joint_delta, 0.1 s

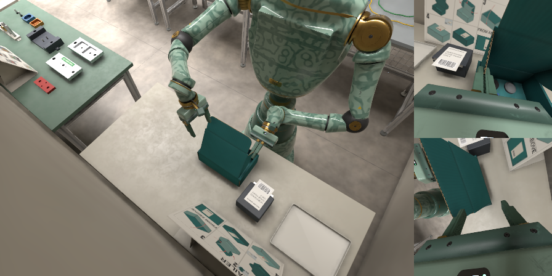R joints 65 30 -57 87 110 -110 1, 519 -127 1099, 6 30 -95, 99 -13 2, 79. L joints 27 25 -80 101 -18 -86 118, 446 76 947, 94 -2 -33, -1 -100 1, 2. Torso joints 467. Base. Camera 882 246 1919, -36 -34 -87, -59 81 -8

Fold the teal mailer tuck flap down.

R515424474459482503502500 L500502498500498505503498 B500500500
